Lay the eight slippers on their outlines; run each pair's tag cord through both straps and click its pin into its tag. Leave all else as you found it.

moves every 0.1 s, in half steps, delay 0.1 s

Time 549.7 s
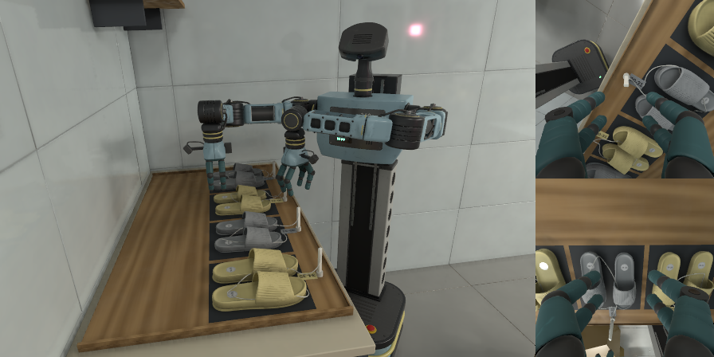C521 R456603508500600500483500599062t519461631i519539631m481539631r481461631e463565583 L519608509501600502423502437060t519539631i519463631m481463631r481537632e592559487

L635464430t500501500
L649486425499500499500
L652496422
L653500423
L655500422499500499500
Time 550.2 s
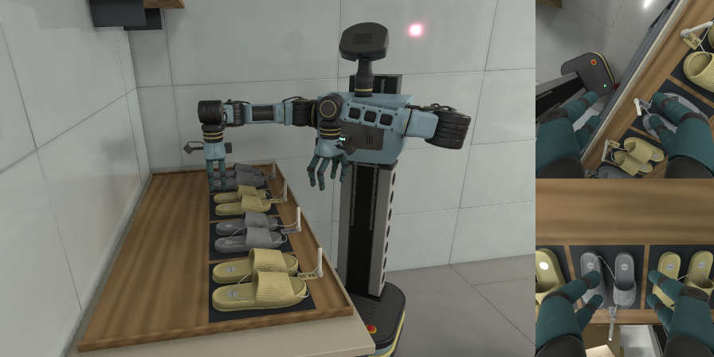C521 R457603508500600500483500599062t519461631i519539631m481539631r481461631e463565583 L542599497500600502423501437070t519543631i519457631m481458631r481543631e618557476

L655502422
L655500422
L652500425
L645500429
L619502443
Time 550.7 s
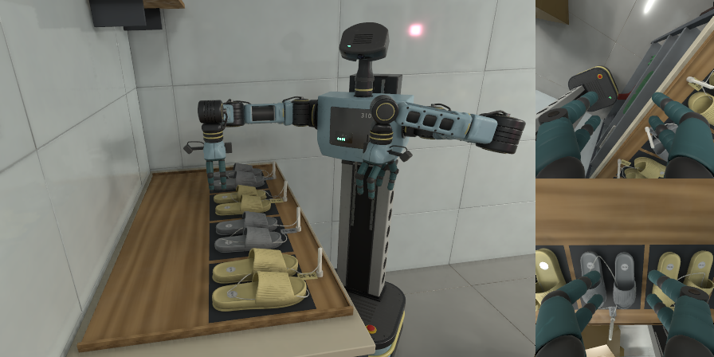C521 R457603508500600500483500599062t519461631i519539631m481539631r481461631e463565583 L573599480499600501423500437070t519543631i519457631m481458631r481543631e651561476

L590502456497500497500
L555500475
hold
hold
hold
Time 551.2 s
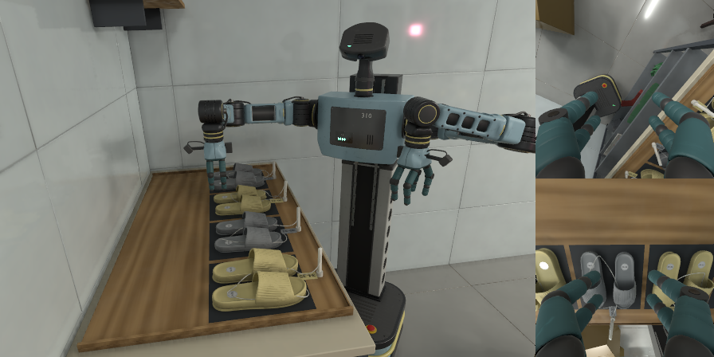C521 R457603508500600500483500599062t519461631i519539631m481539631r481461631e463565583 L593599470500600500423500437070t519543631i519457631m481458631r481543631e667563483

hold
L501500501
hold
L499500501
hold
L499500501
hold
